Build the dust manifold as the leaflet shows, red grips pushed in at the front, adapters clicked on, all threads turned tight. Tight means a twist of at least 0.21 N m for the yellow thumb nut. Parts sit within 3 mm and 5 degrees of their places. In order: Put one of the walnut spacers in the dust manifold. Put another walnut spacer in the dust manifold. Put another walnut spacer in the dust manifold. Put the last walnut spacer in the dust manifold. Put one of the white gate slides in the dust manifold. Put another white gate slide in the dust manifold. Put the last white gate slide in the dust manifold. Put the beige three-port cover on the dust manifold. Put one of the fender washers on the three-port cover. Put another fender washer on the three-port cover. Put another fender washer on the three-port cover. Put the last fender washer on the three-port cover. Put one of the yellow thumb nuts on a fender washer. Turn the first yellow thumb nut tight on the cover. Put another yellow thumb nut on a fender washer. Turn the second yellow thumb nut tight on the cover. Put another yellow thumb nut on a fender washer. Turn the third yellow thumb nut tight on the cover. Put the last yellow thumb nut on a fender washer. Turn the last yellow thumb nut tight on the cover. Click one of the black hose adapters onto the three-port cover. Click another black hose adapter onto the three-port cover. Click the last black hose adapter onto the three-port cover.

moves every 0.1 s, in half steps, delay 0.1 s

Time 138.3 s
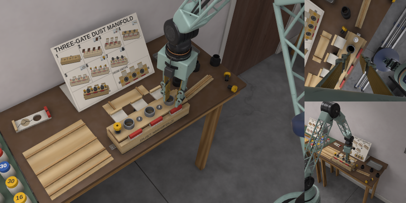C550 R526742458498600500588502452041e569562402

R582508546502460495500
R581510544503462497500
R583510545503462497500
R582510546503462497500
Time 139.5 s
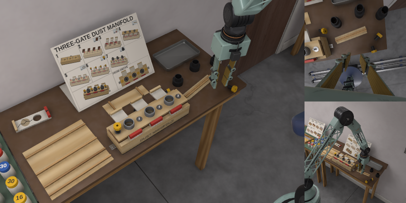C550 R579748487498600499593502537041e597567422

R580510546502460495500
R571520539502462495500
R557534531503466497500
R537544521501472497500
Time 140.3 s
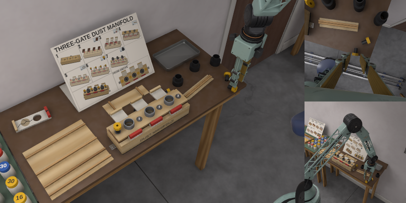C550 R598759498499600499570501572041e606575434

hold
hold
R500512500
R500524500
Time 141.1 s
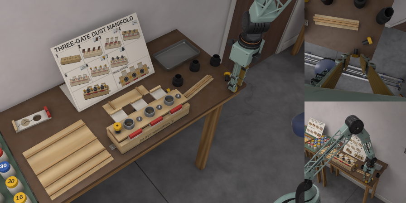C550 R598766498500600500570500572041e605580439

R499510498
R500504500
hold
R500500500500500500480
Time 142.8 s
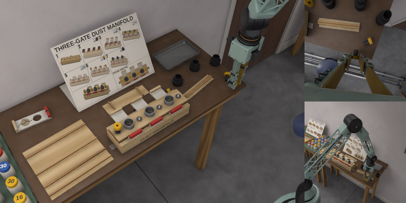C550 R593758496499600496573503568030e602575434

R406470454467520503500
R398472451463522504500
R398472451463522502500
R398472451463524502500
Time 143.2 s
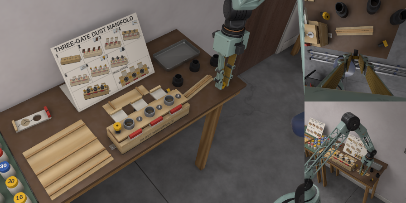C550 R574751486498597475582516555030e591578435

R396472451462524500500
R398472451462522500500
R398472451461522499500
R398472451461522499500
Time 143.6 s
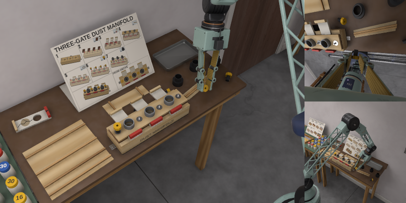C550 R552745476495589454590524536030e580585438

R396472451461520497500
R398472451460520495500
R398472451461520492500
R398472451461520492500
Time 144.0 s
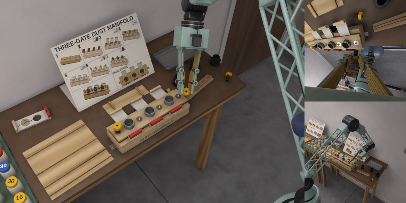C550 R534739467493577437595525519030e572591442

R398472449461518492500
R398472451459518493500
R398470451459518491500
R401474452460516488500
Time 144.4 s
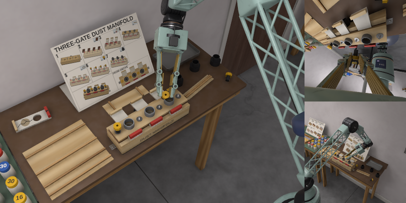C550 R512732456491560421598519503030e559602445

R406482454460514488500
R424508463462512488500
R445536475464512489500
R469562485470512493500
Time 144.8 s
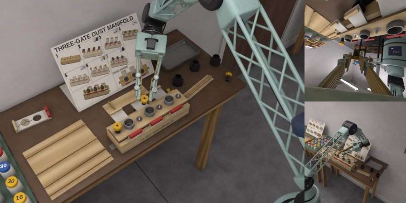C550 R492730446490538408599505491030e544620450

R490572495479508495500
R500558500488506496500
R500534500
R502514499
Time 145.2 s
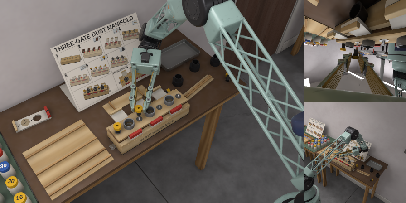C550 R489742445487525404599500486030e541635457

hold
hold
hold
hold
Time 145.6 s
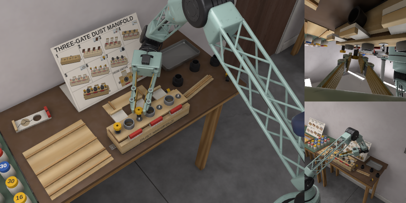C550 R489743445486526404599500486030e542634457

R501502497
R501506497502500499500
R501508497
R500508500
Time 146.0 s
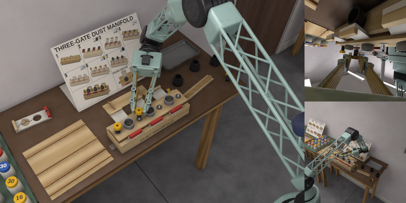C550 R490744445486527405599500486030e542634457

R500508500
hold
hold
hold
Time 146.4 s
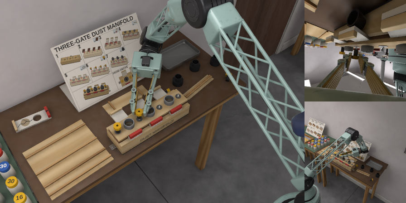C550 R490745445486527405599500486030e541635457

R500504500
R500506500
R500508500
R500508500
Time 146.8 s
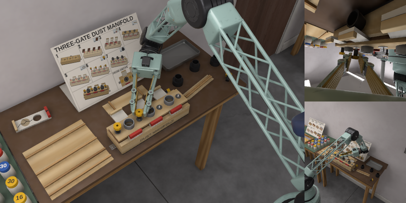C550 R490746445486527405599500486030e541636457

hold
R500502500
hold
hold
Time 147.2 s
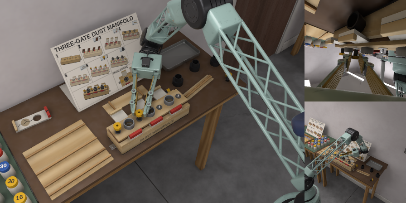C550 R490747445486527405599500486030e541636457

R500502500502500499510
hold
R500502500500500500500
hold
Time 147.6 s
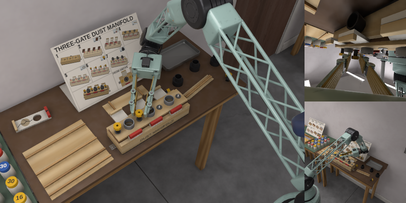C550 R490747445486527405599500486040e541636457

hold
hold
R500500500504500501500
R500500500509500501500
R499496498515500501500
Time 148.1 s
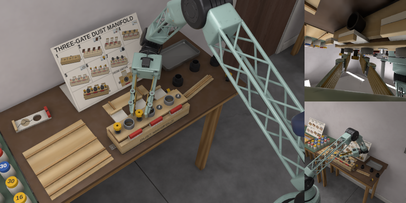C550 R490747445486529405599500486040e541634457

R499496496526498502500
R501494496534496501500
R501494496538496500500
R499496496540496499500
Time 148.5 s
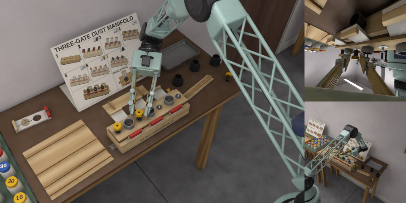C550 R489747444487545412599504487040e543619449

R499496496542494500500
R499494496542494500500
R499492498542494498500
R501494496542494498500
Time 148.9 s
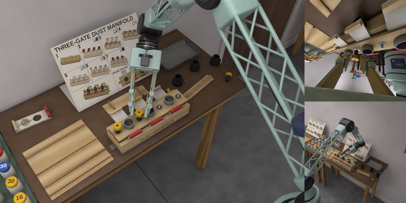C550 R489746443489567427599508492040e544601436

R499496496542494498500
R499496496541494496500
R499496496541492496500
R499496496539492497500
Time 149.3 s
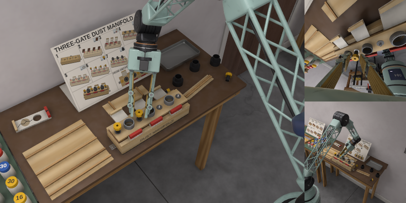C550 R489745442492585448600508498040e545585420

R499496498539492497500
R499498498541492496500
R501498496540492494500
R501496496540494493500
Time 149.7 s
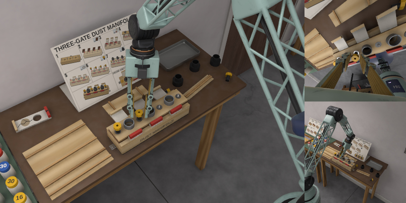C550 R489745442495596473600506506040e546574405

R499498496538494493500
R499496496530494496492
R499498496522496497500
R499500498513498495500
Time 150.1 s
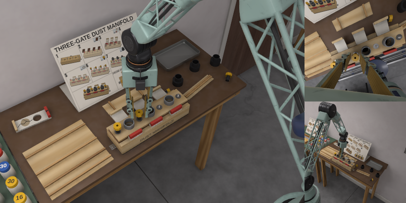C550 R489744441499600496599502511039e545568393

R499500498506498498500
hold
hold
hold
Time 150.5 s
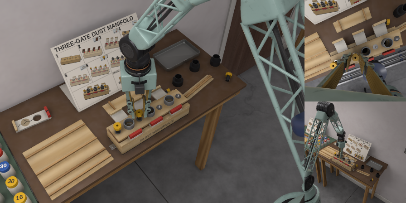C550 R489744441500600500599500512032e545568392

hold
hold
R507502485
R511500477
R504498511
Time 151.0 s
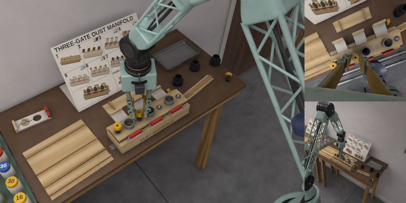C550 R490745439499600500599501512033e545567391

R499500551499500498500
R491502548
R488500508
R495500461
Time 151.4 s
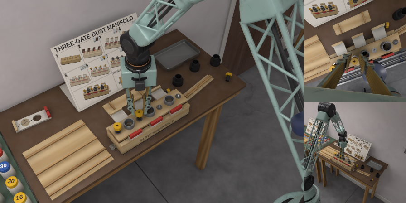C550 R488744445500600499599500512032e544569395

R506500437
R511500452
R512500492
R505500539
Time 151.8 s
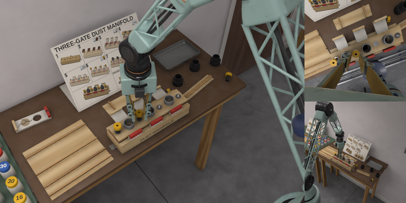C550 R489744436500600501599500512033e545566389

R494500563
R492500549
R489500510
R495500461
